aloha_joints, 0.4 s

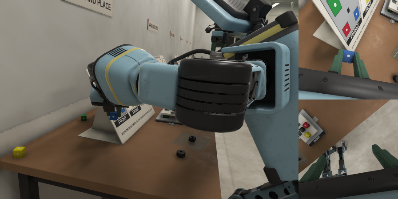R joints 154 58 -81 112 -58 115 -117, 392 -286 332, 0 0 -100, 0 -100 0, 110. L joints 113 103 -81 119 119 -55 -44, 426 423 135, 44 -51 -74, -77 -64 -2, 24. Torso joints 329. Base. Camera -92 866 352, 62 -75 -24, -76 -65 5
[1.966, 1.805, -1.411, 2.075, 2.074, -0.953, -0.765, 0.22, 2.694, 1.004, -1.414, 1.952, -1.011, 2.008, -2.040, 1.00, 0.329, 0.000, 0.000, 0.000]

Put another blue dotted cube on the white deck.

[1.899, 1.618, -1.298, 2.255, 1.677, -0.857, -0.128, 0.00, 2.694, 1.004, -1.414, 1.952, -1.011, 2.008, -2.040, 1.00, 0.329, 0.000, 0.000, 0.000]
